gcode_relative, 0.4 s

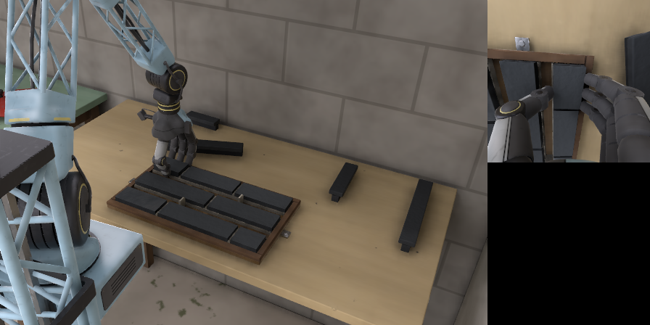R 603 45 44, 4 1 -100, 99 -9 4, 49, tips 0 -38 176, 30 35 178, 0 34 178, -30 33 178. Base. Camera -466 -561 836, 79 29 -54, 36 -93 2

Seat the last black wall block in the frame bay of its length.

G91 G1 X-1.3 Y0.3 Z-0.5 A0.0 B0.0 C0.0 S51.3
M100 (thumb) 0.0 -23.0 6.0
M100 (index) 0.0 11.8 2.3
M100 (middle) 0.0 13.0 3.0
M100 (ring) 0.0 13.4 3.0
